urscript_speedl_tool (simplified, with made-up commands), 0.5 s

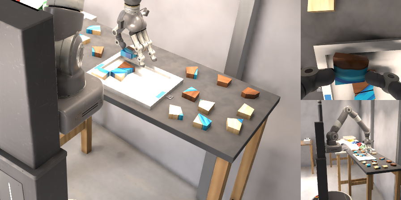R -10 854 1490, 1 100 1, 75 0 -66, 44, tips 0 -36 158, 30 105 172, 0 32 160, -30 96 176. Base. Camera 926, 5 59 81, 100 -9 0

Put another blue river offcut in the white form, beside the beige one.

speedl(in_tool([-0.178, -0.033, 0.009, 0.00, 0.01, -0.08]), a=5)
rq_move(206)
set_thumb([0.000, 0.000, 0.000])
set_index([0.000, 0.000, 0.000])
set_middle([0.000, 0.000, 0.000])
set_ring([0.000, 0.000, 0.000])
set_base([0.000, 0.000, 0.000])
